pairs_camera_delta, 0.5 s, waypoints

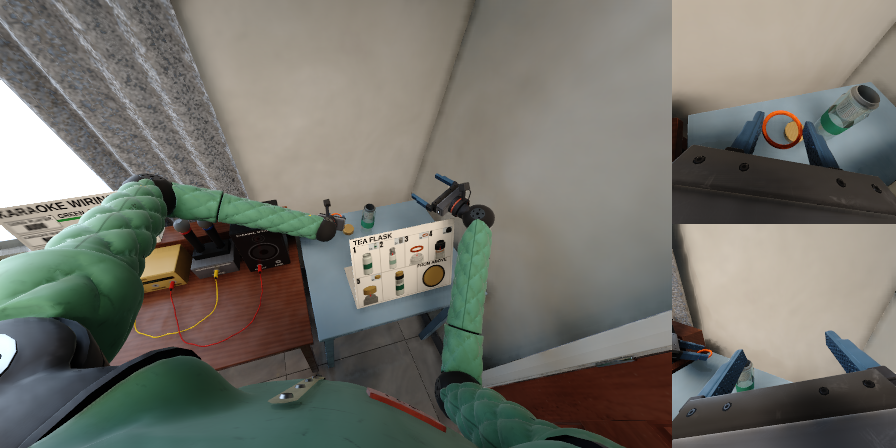R 340 -139 840, -54 -58 60, 77 -63 8, 110. L -1 -32 1001, 20 -25 95, 97 18 -15, 54. Base. Camera 1656, 0 -66 -75

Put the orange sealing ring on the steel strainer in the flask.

R: position x=+0 y=+1 z=-1 rotation rx=+0.1 ry=+0.0 rz=+0.0 | L: position x=+123 y=-63 z=-6 rotation rx=-0.1 ry=+6.9 rz=+7.5 grip=-6 | base forward=+0 left=+0 turn_left=+0.0
